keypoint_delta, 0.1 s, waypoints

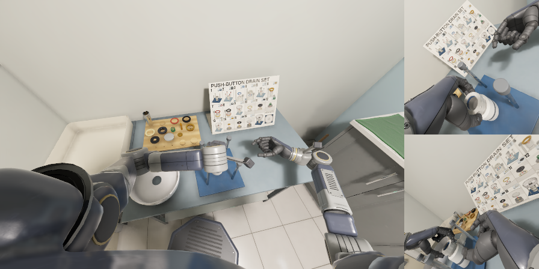R 246 513 323, -97 14 -21, -21 0 98, 28, tips 15 17 124, 15 76 125, 7 44 74, -10 40 66, -22 39 59. L 73 537 285, 0 100 0, -22 0 -98, 48, tips 16 -15 124, 23 -78 125, 7 -79 125, -10 -40 62, -21 -39 56. Base. Head 13 52. Camera 664, 0 79 62, 100 0 0

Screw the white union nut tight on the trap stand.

R499500500500500505502500496t500500501i500500500m500500500r500501499l500500500 L499500501473500532528500466t499492499i500503500m500504500r500500496l500499497 B500500500 E500498
